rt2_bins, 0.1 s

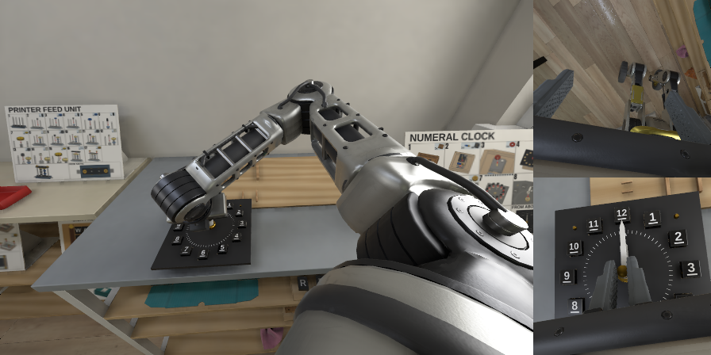R 427 -211 85, 47 -36 -81, -61 -79 0, 13. L 360 280 317, 0 0 -100, 0 -100 0, 110. Base. Head -49 34. Camera 98 -66 427, 54 -62 -57, -75 -66 0

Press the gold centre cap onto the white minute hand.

0 128 128 128 128 128 128 254 128 128 128 128 128 128 0 128 128 128 128 128
